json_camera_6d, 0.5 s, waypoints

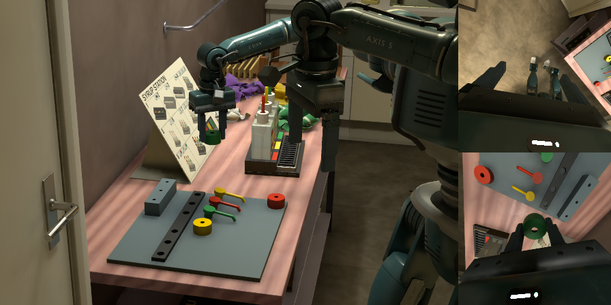R -43 -43 1911, -1 92 38, -91 16 -39, 43. L 128 -5 1166, 0 92 39, -33 -37 87, 110. Base. Camera 884, 0 -92 -39
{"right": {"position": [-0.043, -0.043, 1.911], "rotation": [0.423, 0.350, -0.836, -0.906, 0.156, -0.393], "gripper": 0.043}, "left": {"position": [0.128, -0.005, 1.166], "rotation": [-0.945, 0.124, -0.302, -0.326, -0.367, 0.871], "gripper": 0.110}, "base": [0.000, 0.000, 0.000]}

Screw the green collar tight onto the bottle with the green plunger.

{"right": {"position": [0.020, -0.167, 2.046], "rotation": [0.384, 0.362, -0.849, -0.923, 0.144, -0.356], "gripper": 0.034}, "left": {"position": [0.128, -0.005, 1.166], "rotation": [-0.945, 0.124, -0.302, -0.326, -0.367, 0.871], "gripper": 0.110}, "base": [0.000, 0.000, 0.000]}
